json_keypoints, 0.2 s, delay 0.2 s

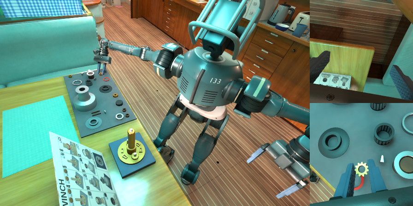R 122 -703 73, 52 24 -82, 44 -90 1, 24. L 317 358 254, 29 -17 -94, 50 86 -1, 110. Base. Camera 751 174 772, -62 -39 -68, -60 80 9
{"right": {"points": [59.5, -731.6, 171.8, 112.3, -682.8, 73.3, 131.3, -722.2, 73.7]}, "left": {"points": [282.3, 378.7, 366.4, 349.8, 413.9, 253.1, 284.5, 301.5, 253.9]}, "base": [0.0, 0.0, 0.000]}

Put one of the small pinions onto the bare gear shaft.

{"right": {"points": [122.5, -638.3, 207.6, 172.7, -589.5, 109.6, 184.6, -605.7, 109.7]}, "left": {"points": [282.4, 378.8, 366.2, 349.8, 414.0, 252.8, 284.5, 301.6, 253.7]}, "base": [0.1, 0.0, 0.000]}
